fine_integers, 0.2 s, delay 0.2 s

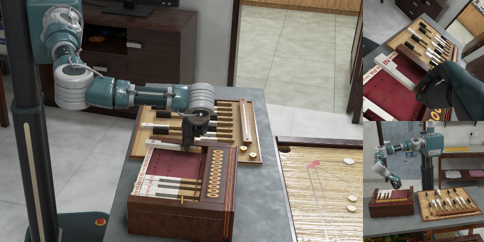R 419 -449 183, -7 -1 -100, 13 99 -2, 7, tips 15 38 126, 21 61 126, 3 59 125, -10 41 66, -21 39 60. Base. Camera 229 -1686 960, 12 86 -49, 99 -12 2
41945,-44950,18304,-2049,-30639,204,705,1489,3787,12553,2100,6105,12637,256,5878,12504,-994,4055,6621,-2149,3901,5983,0,0,0

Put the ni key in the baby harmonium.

41751,-49745,14582,-2034,-30582,312,0,1525,5558,11930,2087,5362,12383,361,5051,12114,-997,4068,6618,-2105,3976,5942,-22,4,2
